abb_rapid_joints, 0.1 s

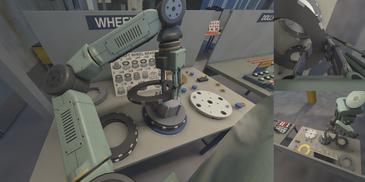R joints -3 110 56 103 45 108 -33, 395 -318 264, -28 -1 -96, -96 -6 28, 43. Torso joints 619. Base. Head -34 40. Camera 226 -48 508, 63 -43 -64, -56 -83 0
MoveAbsJ [-2.9,109.7,55.8,103.1,45.0,108.1,-32.6], vmax, fine, tool0;
g_MoveTo 42.6;
Set_torso [618.6];
Set_base [0.0,0.0,0.0];
Set_head [-34.3,40.0];

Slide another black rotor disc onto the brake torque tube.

MoveAbsJ [6.6,110.9,57.9,96.9,47.0,111.6,-23.1], vmax, fine, tool0;
g_MoveTo 32.3;
